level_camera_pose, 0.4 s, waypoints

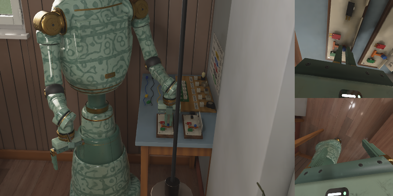R -310 910 1145, 0 100 0, -78 0 -62, 110. L 124 931 1488, 0 100 0, 100 0 -4, 12. Base. Camera 972, 1 47 88, 100 -2 0
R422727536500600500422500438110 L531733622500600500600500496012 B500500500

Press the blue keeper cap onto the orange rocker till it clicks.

R423727536 L531737622500600500600500496000 B500500499
